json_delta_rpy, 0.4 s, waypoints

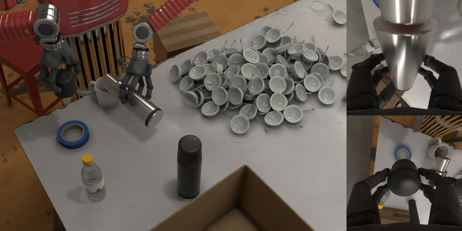R 421 -259 305, -1 0 -100, -34 94 0, 56, tips 19 -36 146, 18 36 146, -18 36 146, -18 -36 146. L 483 -46 133, 46 -45 -77, -25 76 -60, 65, tips 19 40 146, 18 -41 146, -18 -41 146, -18 40 146. Camera 1494 -514 1402, -54 33 -78, 54 84 -1

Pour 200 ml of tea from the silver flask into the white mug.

{"right": {"position": {"x": -0.3, "y": 0.2, "z": 0.4}, "rotation": {"roll": 0.1, "pitch": 0.0, "yaw": 0.1}, "grip": 0.33, "thumb": {"thumb_x": -0.9, "thumb_y": 33.9, "thumb_z": -11.9}, "index": {"index_x": 3.0, "index_y": -48.0, "index_z": -21.0}, "middle": {"middle_x": 3.0, "middle_y": -47.0, "middle_z": -20.0}, "ring": {"ring_x": 3.0, "ring_y": 47.0, "ring_z": -20.0}}, "left": {"position": {"x": -0.5, "y": 0.7, "z": 4.3}, "rotation": {"roll": 0.0, "pitch": -1.0, "yaw": 0.0}, "grip": 0.40, "thumb": {"thumb_x": -0.2, "thumb_y": -35.4, "thumb_z": -10.7}, "index": {"index_x": 0.0, "index_y": 49.2, "index_z": -17.8}, "middle": {"middle_x": 0.0, "middle_y": 49.5, "middle_z": -18.0}, "ring": {"ring_x": 0.0, "ring_y": -49.1, "ring_z": -18.8}}}
